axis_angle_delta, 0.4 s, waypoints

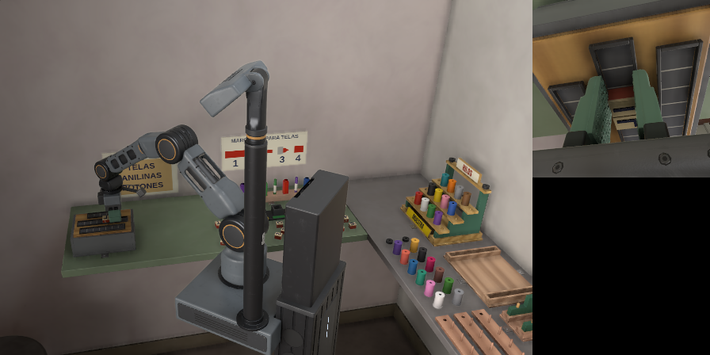R 592 -33 99, -1 0 -100, -66 75 1, 23. Base. Camera -564 1139 1095, 39 -79 -47, -89 -45 3

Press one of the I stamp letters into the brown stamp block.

position: 0.0 0.0 -0.4; rotation: 0.58 -0.81 -0.02 0.3; gripper: 3.8
base: 0.0 0.0 0.0
